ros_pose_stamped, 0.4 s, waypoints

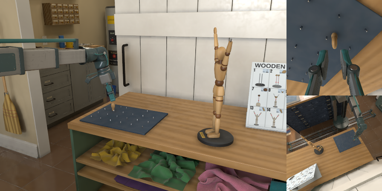R 783 -167 80, 13 -22 -97, 87 50 0, 21. Base. Camera -230 -880 474, 84 45 -30, 46 -89 -2
pose: {position: {x: 0.7829, y: -0.1668, z: 0.0804}, orientation: {x: 0.495, y: 0.859, z: -0.066, w: 0.112}}
gripper: {position: 0.0212}
base: {forward: 0.0000, left: 0.0000, turn_left: 0.000}

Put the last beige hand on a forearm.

pose: {position: {x: 0.7839, y: -0.1659, z: 0.0406}, orientation: {x: 0.488, y: 0.863, z: -0.065, w: 0.113}}
base: {forward: 0.0000, left: -0.0001, turn_left: 0.000}
